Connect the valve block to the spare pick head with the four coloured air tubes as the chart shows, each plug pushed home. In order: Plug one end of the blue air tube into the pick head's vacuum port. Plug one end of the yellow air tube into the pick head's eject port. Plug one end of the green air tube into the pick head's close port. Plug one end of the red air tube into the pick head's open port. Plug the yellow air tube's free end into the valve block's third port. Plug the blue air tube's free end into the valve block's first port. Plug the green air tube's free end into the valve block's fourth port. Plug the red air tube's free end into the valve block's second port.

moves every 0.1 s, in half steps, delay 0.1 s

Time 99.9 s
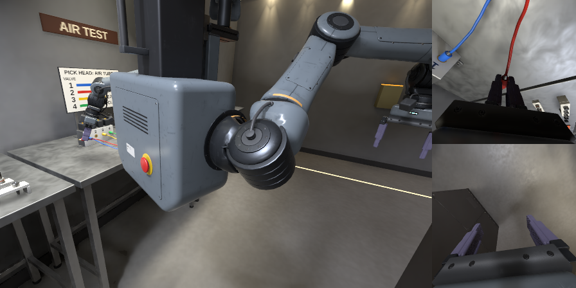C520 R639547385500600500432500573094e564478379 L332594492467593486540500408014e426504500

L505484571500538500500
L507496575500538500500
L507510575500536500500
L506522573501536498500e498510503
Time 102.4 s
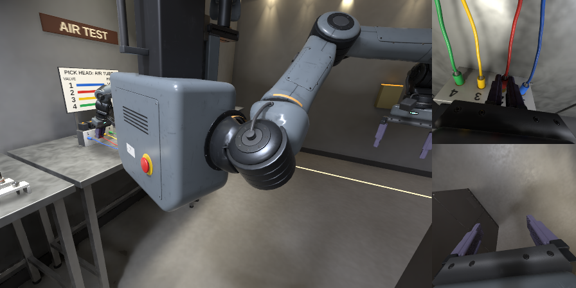C520 R639547385500600500432500573094e564478379 L325606533467593515459500409014e415516501

hold
hold
L487496501
L479494503501500503500
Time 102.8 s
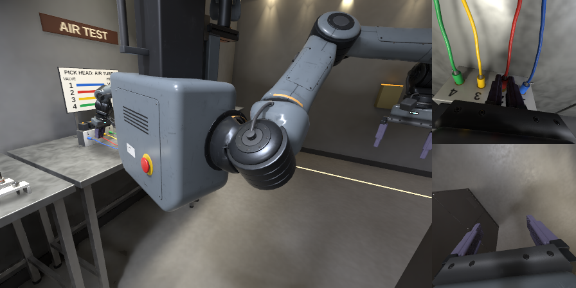C520 R639547385500600500432500573094e564478379 L325606533467593515459500409014e414516501

L476494504
L475494506501498506500
L473492505
L477492502
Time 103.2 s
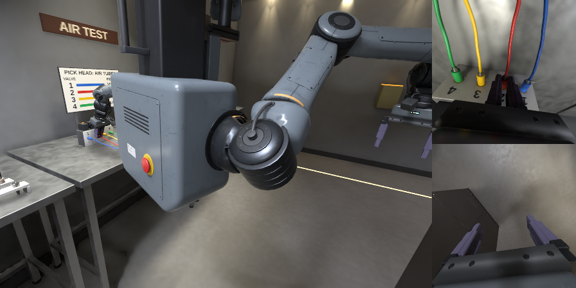C520 R639546385500600500432500573094e564478379 L323606534467593515459500409014e412517501

hold
L480492502
L489496503500500504500
L497498501499500502500
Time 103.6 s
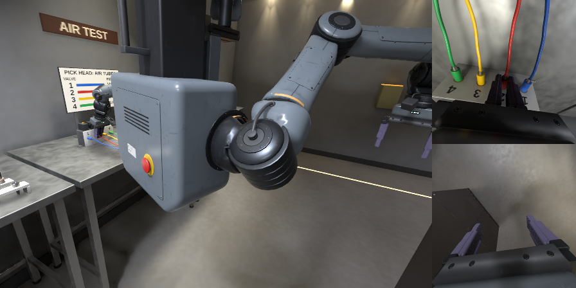C520 R639546385500600500432500573094e564478379 L323606534468593515459501409014e412517501

L503500499
L504500498500500500500
L504500498
hold
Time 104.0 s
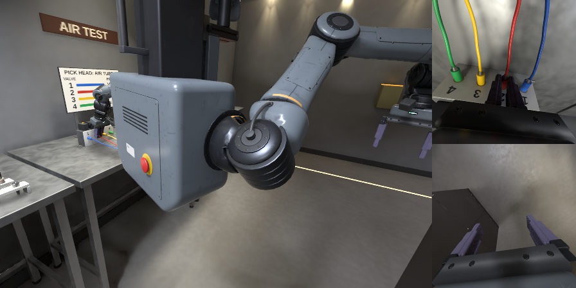C520 R638547385500600500432500573094e564478379 L323606534467593515459500409014e413517501

hold
L504500498498500499516
hold
hold
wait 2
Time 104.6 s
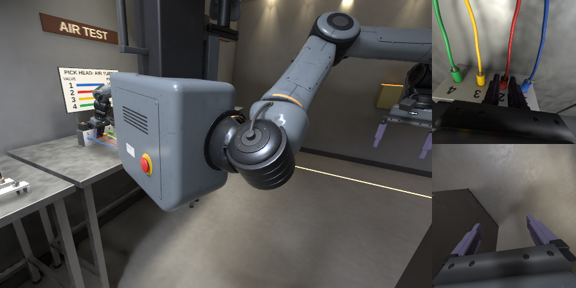C520 R639547385500600500432500573094e564478379 L323606534467593515459500409028e413517501

hold
L503496499
L506486499
L512470496
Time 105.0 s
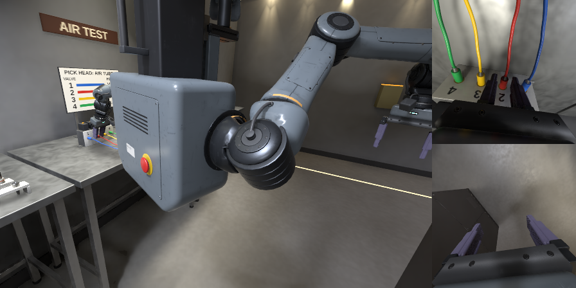C520 R639547385500600500432500573094e564478379 L324605534468594514459500409030e414516501

L521454492e528470501
L532442487
L542432482
L550432477
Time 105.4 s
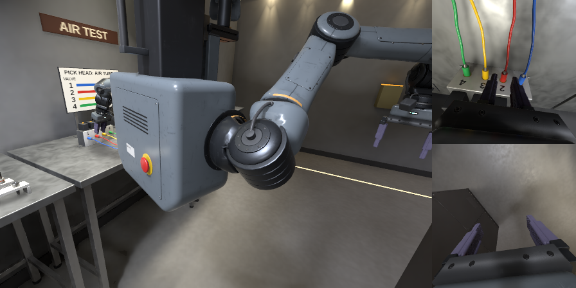C520 R639547385500600500432500573094e564478379 L328596532468593515459500409030e420511501

L555438476
L561444474
L565450472
L559458473e563474490
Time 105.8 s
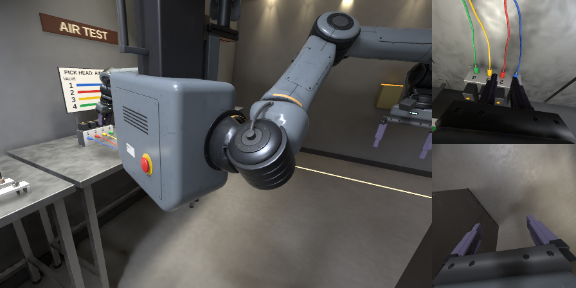C520 R639547385500600500432500573094e564478379 L342580526467593515459500409030e438503500

L550470477e552478488
L537480483
L524486489
L513494494
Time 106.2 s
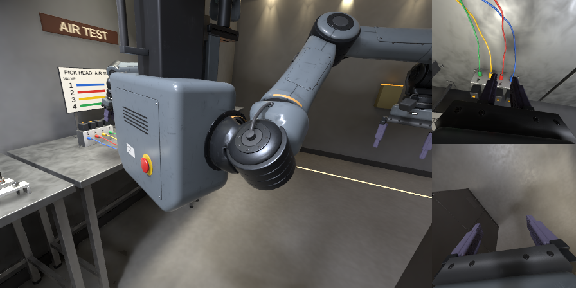C520 R639547385500600500432500573094e564478379 L352574521467593515459500409030e447499498

L506498499500500500500
hold
hold
hold
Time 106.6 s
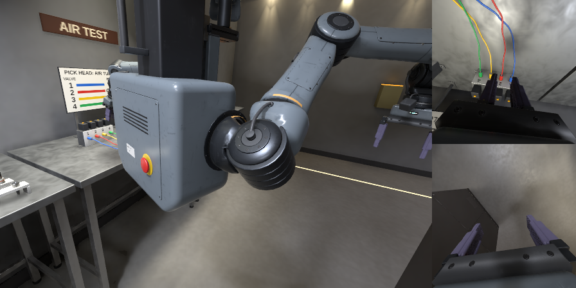C520 R639547385500600500432500573094e564478379 L353573521467593515459500409030e448499498

hold
hold
hold
hold
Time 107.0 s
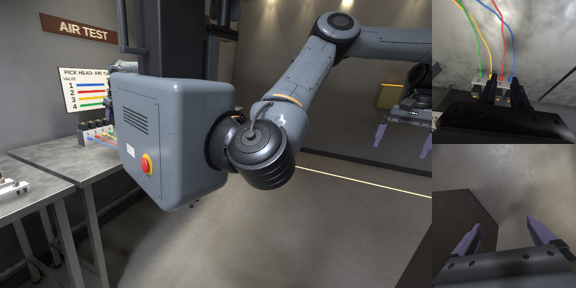C520 R639547385500600500432500573094e564478379 L353573521467593515459500409030e448499498

hold
hold
hold
hold
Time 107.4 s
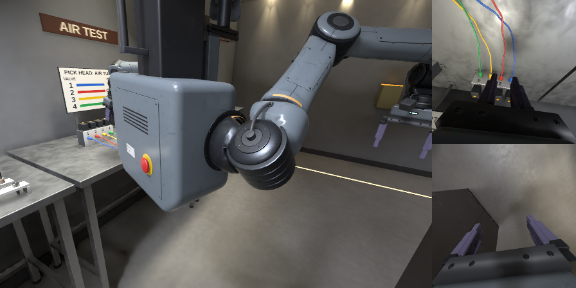C520 R639547385500600500432500573094e564478379 L353573521467593515459500409030e448499498

done
